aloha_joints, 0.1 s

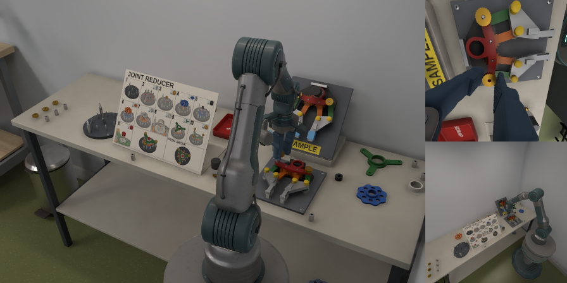R joints -19 24 112 3 49 -63, 478 163 937, -8 1 -100, -98 18 8, 25. Torso joints 143. Base. Camera -572 -524 1911, 59 56 -59, 66 -75 -5
[-0.331, 0.415, 1.948, 0.047, 0.848, -1.093, 0.28, 0.143, 0.000, 0.000, 0.000]

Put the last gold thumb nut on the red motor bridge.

[-0.351, 0.424, 1.948, 0.048, 0.839, -1.179, 0.00, 0.143, 0.000, 0.000, 0.000]
